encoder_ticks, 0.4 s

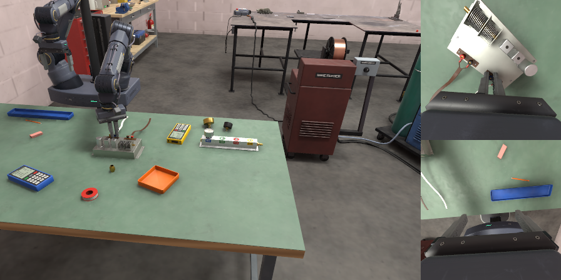R joints 92 -51 102 87 30 86 10, 376 30 260, 0 0 -100, 0 -100 0, 110. L joints 10 48 -3 64 -19 65 32, 589 345 57, -1 0 -100, 59 -81 -1, 9. Torso joints 516. Base. Camera 1637 842 697, -85 -7 -52, -10 99 3
3093,1467,3211,3036,2391,3025,2166,110,2165,2594,2012,2776,1829,2791,2406,9,516,0,0,2048

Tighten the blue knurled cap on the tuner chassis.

3092,1467,3210,3036,2390,3025,2166,110,2150,2592,1986,2782,1847,2779,2508,24,516,0,0,2048
